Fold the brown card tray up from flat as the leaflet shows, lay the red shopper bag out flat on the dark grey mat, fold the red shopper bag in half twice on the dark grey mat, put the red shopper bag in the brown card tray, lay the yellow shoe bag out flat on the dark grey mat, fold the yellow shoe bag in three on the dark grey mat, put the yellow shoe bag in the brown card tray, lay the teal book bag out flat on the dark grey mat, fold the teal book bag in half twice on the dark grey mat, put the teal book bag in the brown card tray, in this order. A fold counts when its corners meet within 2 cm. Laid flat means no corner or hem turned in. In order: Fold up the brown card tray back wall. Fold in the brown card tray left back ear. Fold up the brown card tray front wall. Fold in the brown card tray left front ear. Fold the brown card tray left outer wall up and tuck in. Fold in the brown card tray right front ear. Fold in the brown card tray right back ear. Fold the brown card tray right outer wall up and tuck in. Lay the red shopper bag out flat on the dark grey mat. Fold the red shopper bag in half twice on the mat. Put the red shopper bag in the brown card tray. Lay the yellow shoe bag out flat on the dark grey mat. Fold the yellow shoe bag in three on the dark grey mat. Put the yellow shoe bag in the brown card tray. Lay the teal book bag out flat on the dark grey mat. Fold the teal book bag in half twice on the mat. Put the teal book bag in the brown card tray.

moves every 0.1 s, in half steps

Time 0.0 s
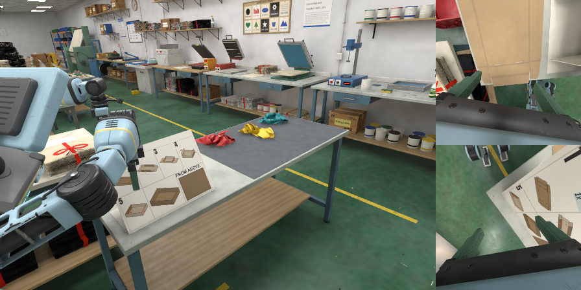C524 R420619448500600500466500594110e423580372 L365605535500600500534500406110e290566527

hold
R500496500 L500496500
R500484500e498494502 L500484500e498488500
R498468500e498482502 L498468500e498472500
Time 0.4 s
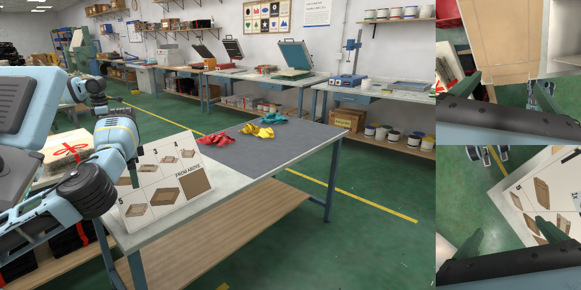C524 R420617448500600500466500594110e423580372 L365603535500600500534500406110e290564527

R498454500e495470503 L498456500e498458498
R500446498500500498500e492462502 L500446498502500498500e497452495
R500448500e492460502 L500448498e499452494
R500452500e492460502 L500452500e499454496
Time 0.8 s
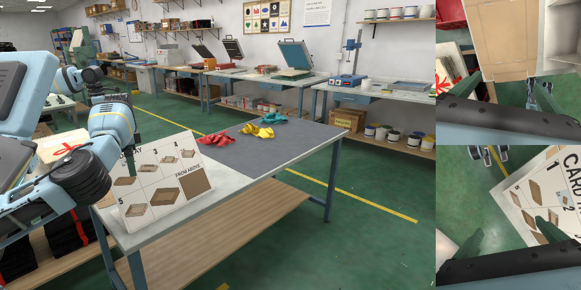C524 R420606448501600500466500594110e421572373 L365592535501600501534501406110e290554526

R500456500e492460500 L500458500e499454496
R500460500e491460498 L500460500e499454496
R500458500e492460500 L500458500e497454496
R500456500502500500500e489458498 L500456500e497450496
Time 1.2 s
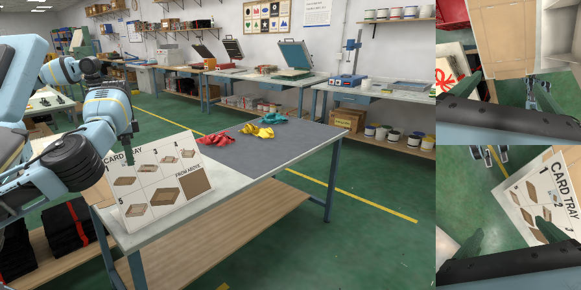C524 R420595448501600500466500594110e419563373 L365581535501600501534501406110e290544525

R500456500e487456499 L500456500e497446495
R502462500e485458499 L500460500e499448494
R500472500e486466501 L500470500e499454496
R500488502498500502500e488478500 L502486502498500502500e502462500
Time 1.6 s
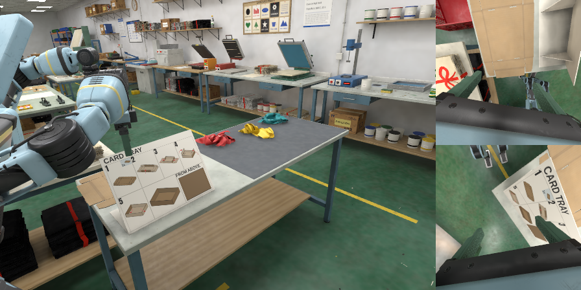C524 R420587448501600500466500594110e416554373 L365573535501600501534500406110e289533524

R502500502 L502500502
L502506502
hold
hold
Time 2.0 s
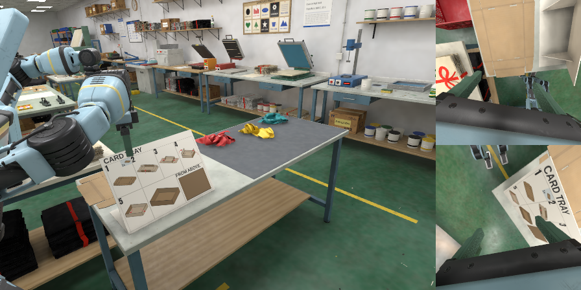C524 R420588448499600500466500594110e416553373 L365574535499600500534500406110e290531525

hold
R500500500
hold
L496500503500498498500
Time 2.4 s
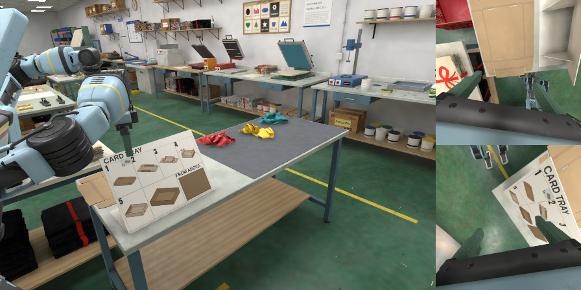C524 R420588448500600500466500594110e416553373 L365574535500600500534500406110e290531525

L491502506500496498500
L487504507498494498500
L486506509495490497500
R500498500 L484508511495488495500e477518505
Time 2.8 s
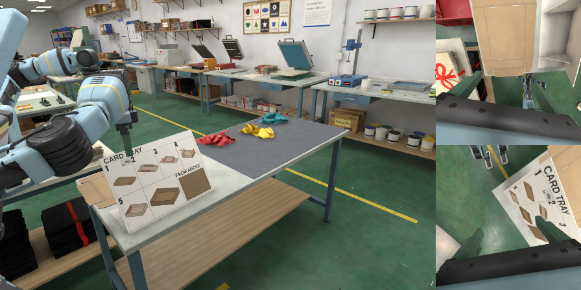C524 R420588448500600500466500594110e416553373 L362575537502600498540497408110e287534526

L480510512495488495500e474520503
L480512510495488495500e473526506
L479516508492486493500e475532509
L481520508492486493500
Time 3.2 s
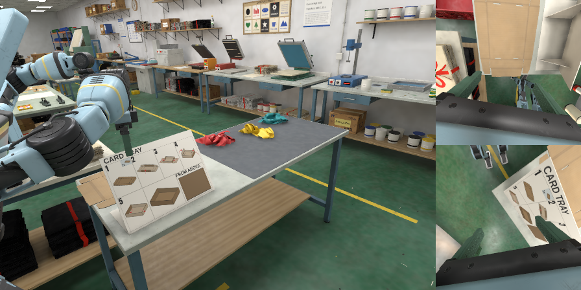C524 R420588448500600500466500594110e416553373 L358578539507599493549490413110e281539527

L485526505491486494500
L488526502489486494500
L493528497488488492500
L498532492488488492500
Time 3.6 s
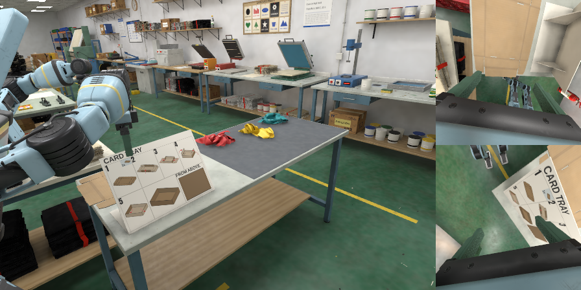C524 R420588448500600500466500594110e416553373 L356585539514598486556480419110e277550530

L505534487487490495500
L512532481487492495500e502554512
L521532475486494493500e509558512
L530530469486496493500e515562513
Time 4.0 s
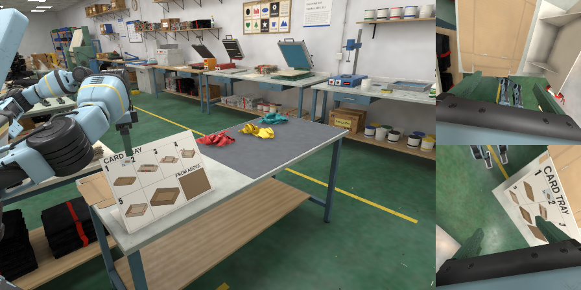C524 R420588448500600500466500594110e416553373 L360592535520595477559469426110e277563532

L535526464487498495500
L542520457489500496500e538554515
L549516449491502496500e543552511
L554508444493506495500e555542511
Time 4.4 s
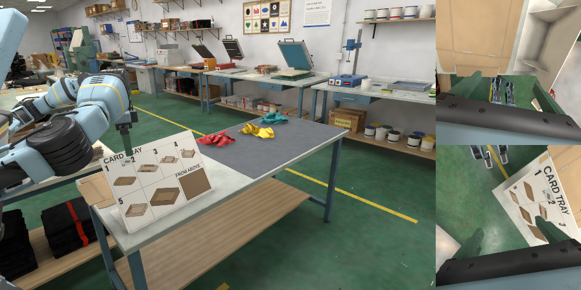C524 R420588448500600500466500594110e416553373 L369596525523592469558462428110e285575535

L555506442493508497500e557532509
L554500438497508496500e560524506
L554496436502508498500e566516505
L552496434504510499500e570508502
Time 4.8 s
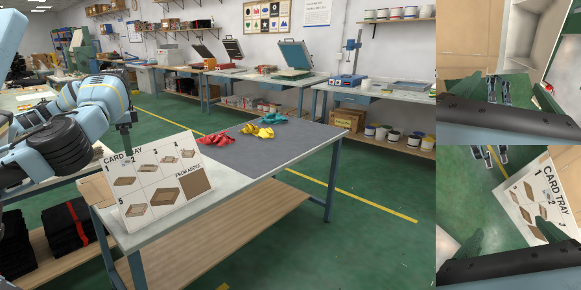C524 R420588448500600500466500594110e416553373 L381596511522592467552461424110e299581537

L548494435508512498500e569500500
L544490438510512498500e567490496
L538490439512512500500e568486494
L537484441516510499500e564476493
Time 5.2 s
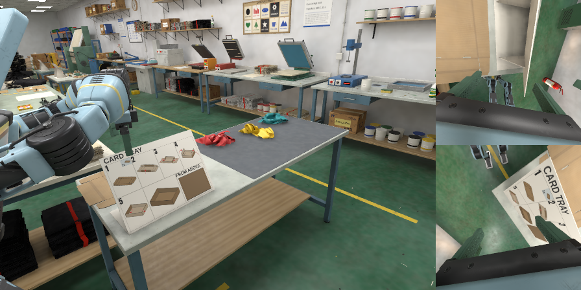C524 R420588448500600500466500594110e415553373 L390594497520594474545467417110e314579536

L531488444518510498500e561472489
L528484447518510498500e557466488
L525484452518508498500e551464487
L520486457518506498500e544466487
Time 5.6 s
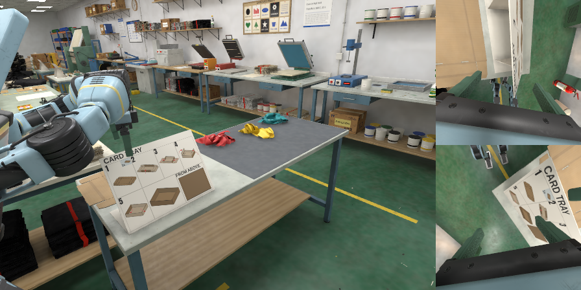C524 R420588448500600500466500594110e416553373 L396591486519597486539479410110e327572533

L517482464518506496500e541462483
L514486469518506496500e534464485
L512488471518504496500e530466486
L509486476516504497500e527466484
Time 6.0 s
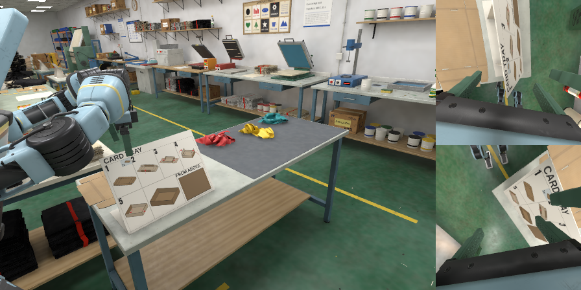C524 R420588448500600500466500594110e416553373 L399588479522598499535491407110e335564530

L508488480514504497500e523470485
L507490484511502496500e516476489
L504494489510500498500e512476489
L502494491508500498500
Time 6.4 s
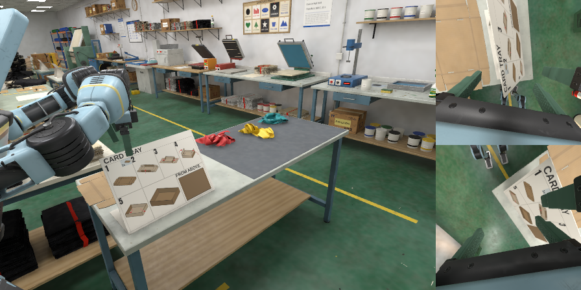C524 R420588448500600500466500594110e416553373 L401586476524597507534499406110e339558527

L503494493
L502498498502502500500
hold
L500500500
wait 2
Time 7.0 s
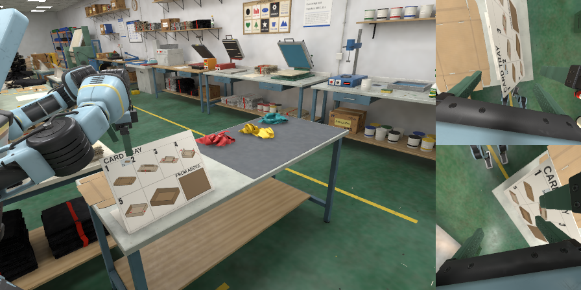C524 R420588448500600500466500594110e416553373 L401585475524597508534500406110e340557526

R509498457503506495482e520482451 L500500500500500500482
R519496414504512491463e538480398 L500500500500500500463
R523494393506516491500e539490384
R523498395507516492462e530498390 L501502496502500500460
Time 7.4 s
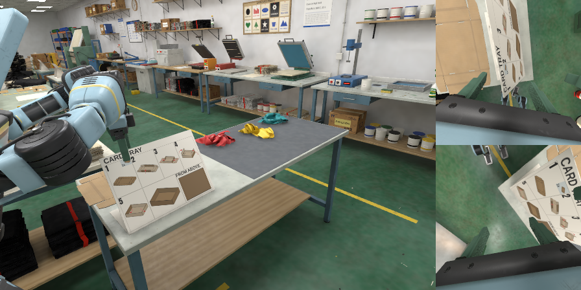C524 R423588436505600502471499596086e422550356 L401585476524597508534500406089e340557526

R524494399506516491500 L500500500502498500474
R522496399504516491473 L498500502500498500470
R522496399504516491500
R522496397504516491478 L500500500500500500477
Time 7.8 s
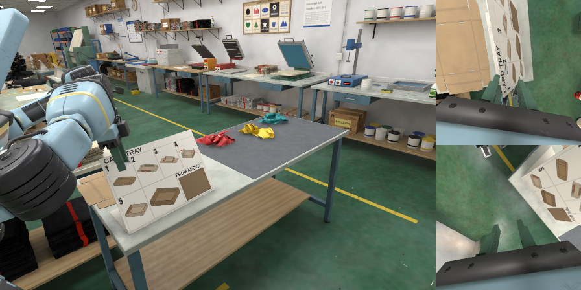C524 R428586414512599506483496598037e425551332 L401585475524597509534500406037e340557526

R522496397504516491500
R522496399504514491477 L500500500500500500477
R522496399504514491500e476510397 L500500500
R521496406504514491500e472510404
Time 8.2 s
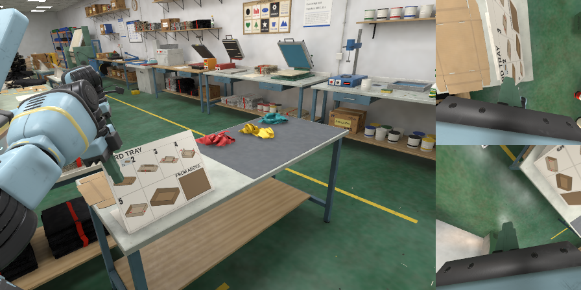C524 R433586391520598508494493600000e421553309 L401585475525597509534500406000e340557526

R513498442503510493500e480506445
R504500481e493500485
hold
hold
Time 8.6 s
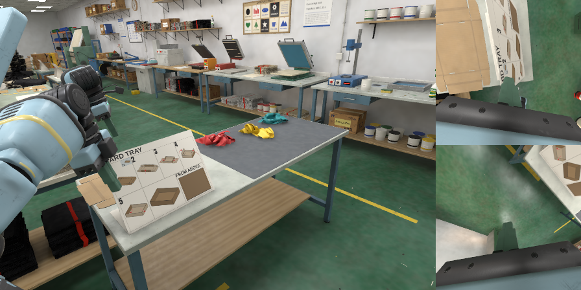C524 R435585381525596509499491600000e418554302 L401585475524597509534500406000e340557526

hold
hold
R500498500
R500498500 L500498498
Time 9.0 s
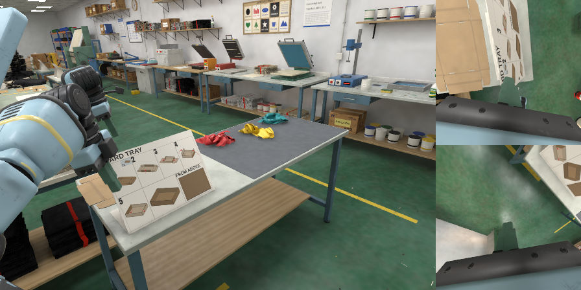C524 R435585381525597508499491600000e418554302 L401585475524597509534500406000e340557526

hold
hold
hold
B500501501
B499503502
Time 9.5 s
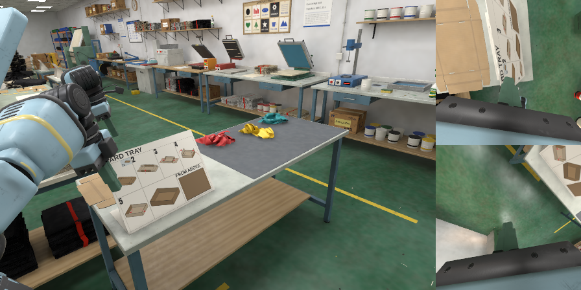C524 R435585381525597509499491600000e418554302 L401585475525597509534500406000e340557526

B497507504
B495512507
B493515509
B492519511
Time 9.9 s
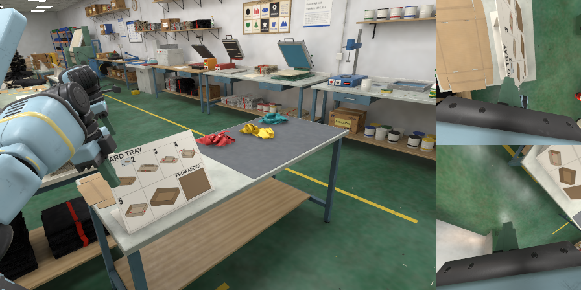C524 R432585387524597509497491600000e417554308 L396585480524597510536500407000e334557530

B491522513
B490525516
B488527517
L498500502 B487530518
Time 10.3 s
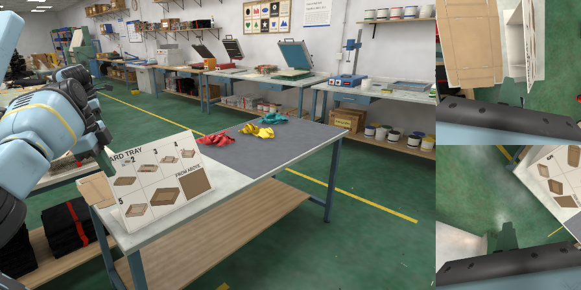C524 R424585401524597510493491599000e412554321 L384585493524597511540500409000e319557540

B486532520
B485534522
B484536522
B484537522
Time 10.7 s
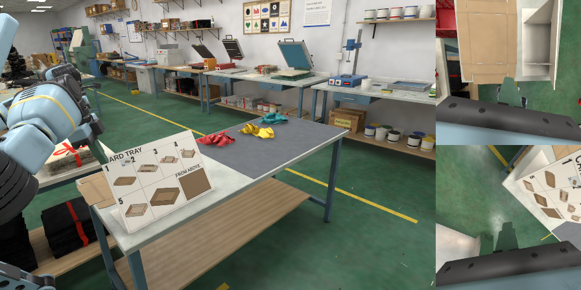C524 R412585420523597512486491599000e405554340 L366585509523597512546500411000e298557551

B484537523
B484538524
B484538523
B484537523
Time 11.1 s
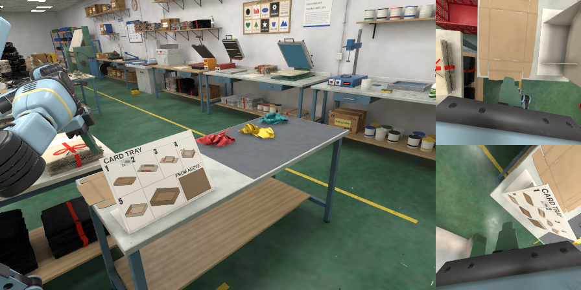C524 R396585440522597513479491597000e396554360 L344585526522597514552500415000e274557563

B484536522
B484535522
B485533521
B486532520
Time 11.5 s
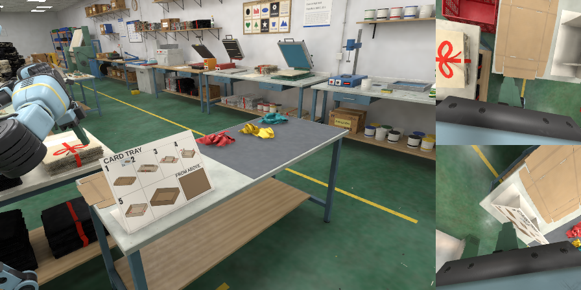C524 R381585458522597515473491596000e386554377 L323585540521597515558500419000e251557572

B488529518
B489527516
B490524514
B491521513
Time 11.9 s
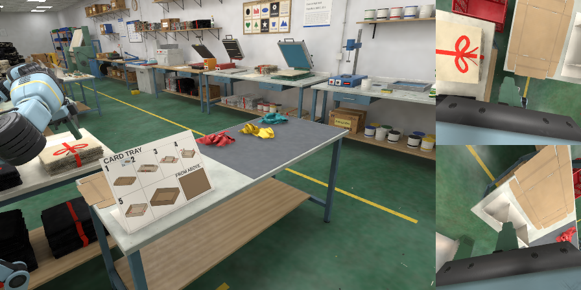C524 R368585471521597516468492594000e378554391 L307585550521597516562500422000e233557579

B493517511
B494513508
B496510506
B498506504
